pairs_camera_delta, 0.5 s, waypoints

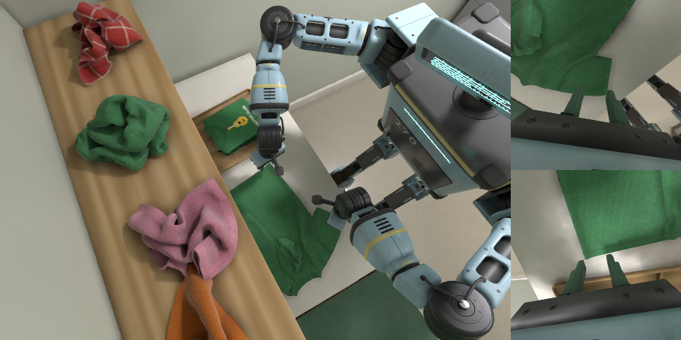R 41 -22 1030, 0 35 94, -81 55 -21, 39. L 260 155 952, 1 33 94, 51 -81 28, 39. Base. Camera 1044, 0 -35 -94

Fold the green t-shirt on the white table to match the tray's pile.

R: position x=+3 y=+15 z=+63 rotation rx=+0.0 ry=-0.1 rz=+0.0 | L: position x=+7 y=+20 z=+75 rotation rx=+0.3 ry=-2.8 rz=-7.1 | base forward=+0 left=+0 turn_left=+0.0
